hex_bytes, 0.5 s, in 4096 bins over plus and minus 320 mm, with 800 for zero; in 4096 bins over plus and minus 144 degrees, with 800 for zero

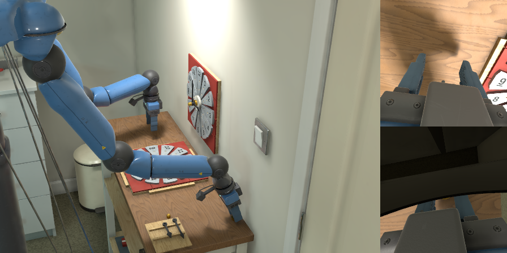R 168 1084 1379, 32 94 11, 33 0 -94, 34. L -159 1045 1956, 0 100 0, 33 0 -94, 59. Base. Camera 1106, 0 47 88, 100 -1 0

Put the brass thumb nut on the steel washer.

7F3800827800800800DAB8008008008008008005E2800800800
